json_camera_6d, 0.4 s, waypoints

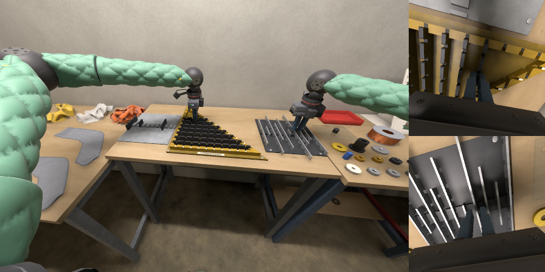R 435 -38 638, 1 78 63, 99 6 -9, 16. L -48 -94 729, 0 78 63, 10 -63 77, 6. Base. Head 6 39. Camera 415, 0 -78 -63
{"right": {"position": [0.435, -0.038, 0.638], "rotation": [0.113, -0.628, 0.770, 0.994, 0.065, -0.093], "gripper": 0.016}, "left": {"position": [-0.048, -0.094, 0.729], "rotation": [-0.995, -0.067, 0.079, 0.104, -0.628, 0.771], "gripper": 0.006}, "base": [0.000, 0.000, 0.000], "head": [0.108, 0.673]}

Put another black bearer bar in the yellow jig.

{"right": {"position": [0.434, -0.038, 0.638], "rotation": [0.113, -0.628, 0.770, 0.994, 0.064, -0.094], "gripper": 0.016}, "left": {"position": [-0.048, -0.093, 0.729], "rotation": [-0.995, -0.067, 0.079, 0.104, -0.628, 0.771], "gripper": 0.016}, "base": [0.000, 0.000, 0.000], "head": [0.107, 0.673]}
